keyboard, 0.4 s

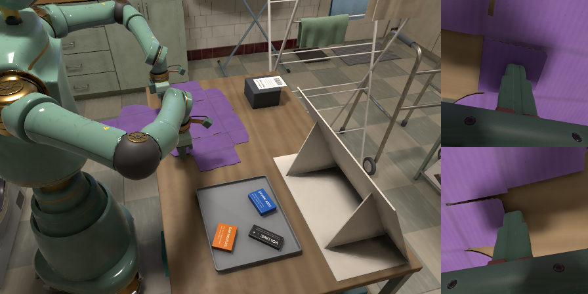R -126 706 731, -2 100 6, 33 6 -94, 0. L -213 706 983, 4 99 -12, 31 -13 -94, 0. Base. Camera 726, 0 68 74, 100 0 0

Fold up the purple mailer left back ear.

R> a2 r16 w7 i18 j6
